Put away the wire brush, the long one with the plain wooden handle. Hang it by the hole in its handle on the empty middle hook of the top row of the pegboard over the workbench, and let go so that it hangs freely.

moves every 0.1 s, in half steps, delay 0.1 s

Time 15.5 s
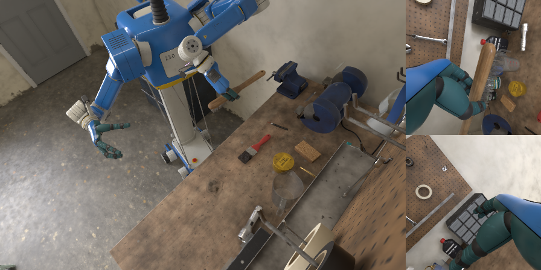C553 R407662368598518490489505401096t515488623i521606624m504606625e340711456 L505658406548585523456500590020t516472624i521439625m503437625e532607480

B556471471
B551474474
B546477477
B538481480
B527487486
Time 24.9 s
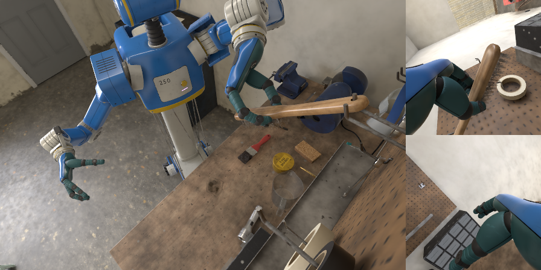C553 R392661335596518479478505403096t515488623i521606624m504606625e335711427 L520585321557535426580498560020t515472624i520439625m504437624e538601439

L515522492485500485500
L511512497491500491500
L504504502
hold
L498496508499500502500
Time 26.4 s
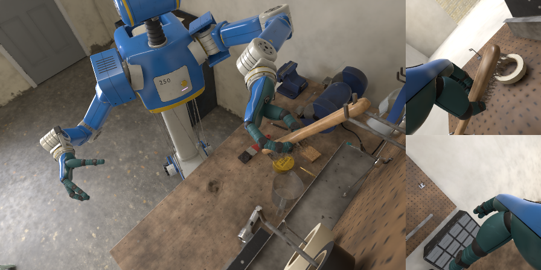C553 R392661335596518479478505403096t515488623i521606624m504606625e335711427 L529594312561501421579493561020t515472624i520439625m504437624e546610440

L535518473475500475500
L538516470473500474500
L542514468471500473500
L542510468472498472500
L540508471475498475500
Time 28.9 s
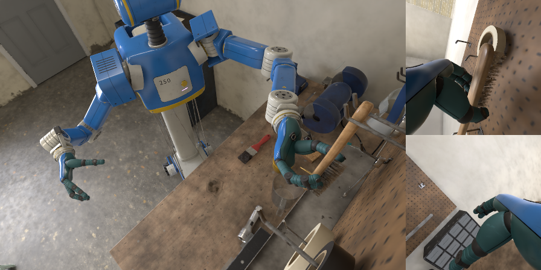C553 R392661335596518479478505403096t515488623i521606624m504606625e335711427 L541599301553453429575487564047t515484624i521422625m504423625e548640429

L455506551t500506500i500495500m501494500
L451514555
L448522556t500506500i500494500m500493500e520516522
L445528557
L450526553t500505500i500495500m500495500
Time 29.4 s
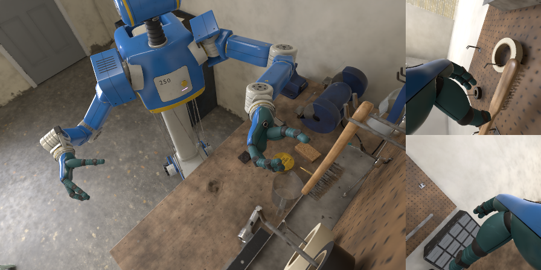C553 R392661335596518479478505403096t515488623i521606624m504606625e335712427 L528603313553453429575487564062t515491624i521415625m504414625e554643435

L458522546
L466518539t500504500i500496500m500497500
L475514530
L485506519
hold
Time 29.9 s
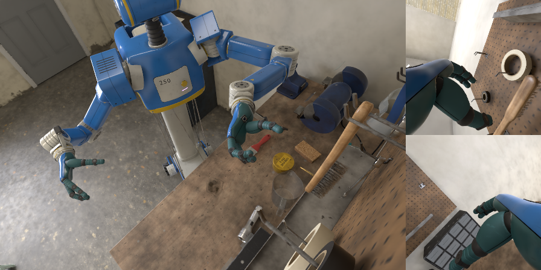C553 R392661335596518479478505403096t515488623i521606624m504606625e335712427 L519609323553453429575487564072t515497624i521409625m504410625e557647438

L500498504
hold
hold
hold
hold
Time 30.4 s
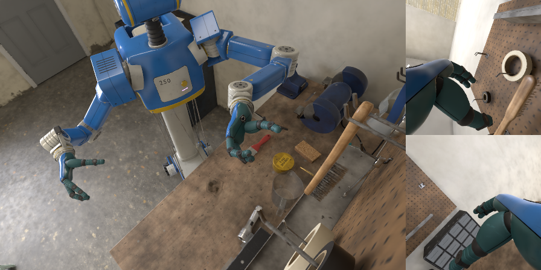C553 R392661335596518479478505403096t515488623i521606624m504606625e335712427 L518609323553453429575487565073t515497624i521409625m504410625e557647438

hold
hold
hold
hold
hold
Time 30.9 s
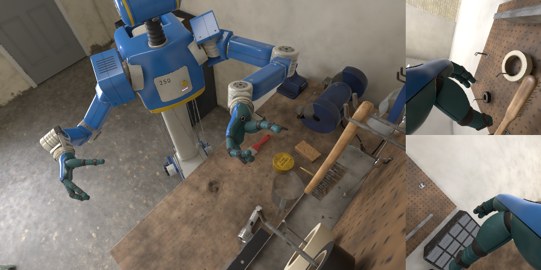C553 R392661335596518479478505403096t515488623i521606624m504606625e335712427 L518609323553453429575487564073t515497624i521409625m504410625e557647438

hold
hold
hold
hold
hold
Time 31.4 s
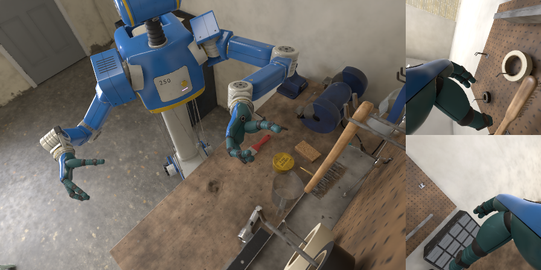C553 R392661335596518479478505403096t515488623i521606624m504606625e335712427 L518609323553453429575487564073t515497624i521409625m504410625e557647438

hold
hold
hold
hold
hold
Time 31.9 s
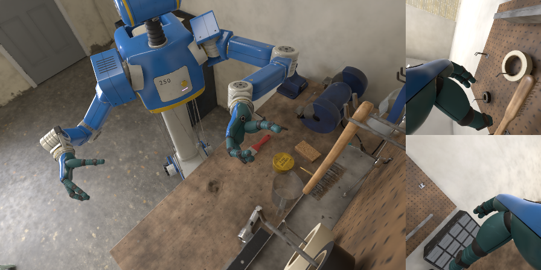C553 R392661335596518479478505403096t515488623i521606624m504606625e335712427 L518609323553453429575487564073t515497624i521409625m504410625e557647438

hold
hold
hold
hold
hold
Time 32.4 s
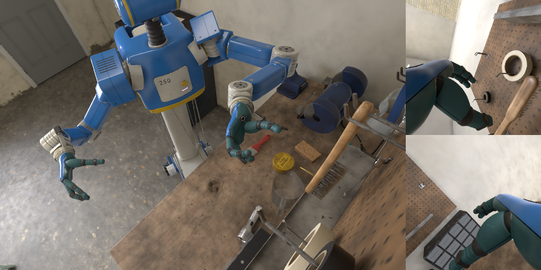C553 R392661335596518479478505403096t515488623i521606624m504606625e335712427 L518609323553453429575487564073t515497624i521409625m504410625e557647438

hold
hold
hold
hold
hold
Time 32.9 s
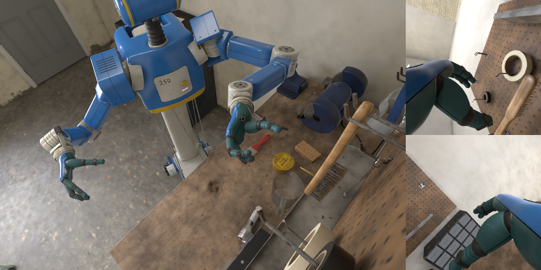C553 R392661335596518479478505403096t515488623i521606624m504606625e335712427 L518609323553453429575487564073t515497624i521409625m504410625e557647438

hold
hold
hold
hold
hold
hold
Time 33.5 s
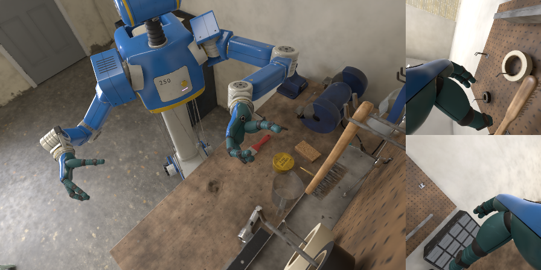C553 R392661335596518479478505403096t515488623i521606624m504606625e335712427 L518609323553453429575487564073t515497624i521409625m504410625e557647438

hold
hold
hold
hold
hold
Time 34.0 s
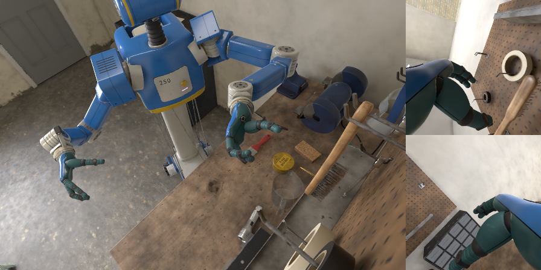C553 R392661335596518479478505403096t515488623i521606624m504606625e335712427 L518609323553453429575487564073t515497624i521409625m504410625e557647438

hold
hold
hold
hold
hold
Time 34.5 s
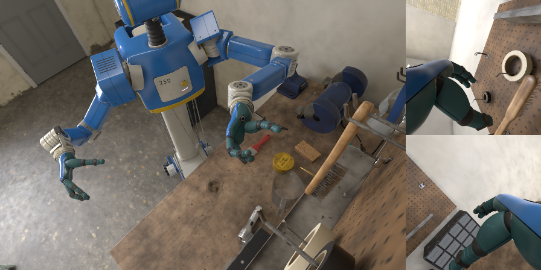C553 R392661335596518479478505403096t515488623i521606624m504606625e335712427 L518609323553453429575487564073t515497624i521409625m504410625e557647438

done
